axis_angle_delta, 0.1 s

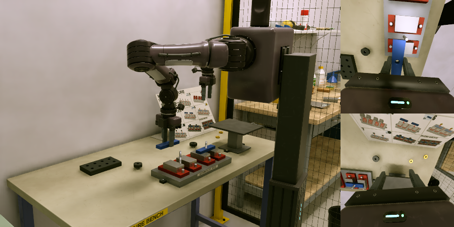R 459 -395 1108, 0 0 -100, 0 -100 0, 66. L 370 144 1009, 0 0 -100, -98 21 0, 30. Base. Camera -382 1336 1500, 51 -82 -25, -85 -53 1

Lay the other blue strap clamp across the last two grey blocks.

right position: 0.0 0.0 0.0; rotation: -0.89 0.45 0.03 0.1
left position: -2.1 -2.9 -0.8; rotation: -0.36 -0.12 0.93 1.0; gripper: 0.0
base: 0.0 0.0 0.0
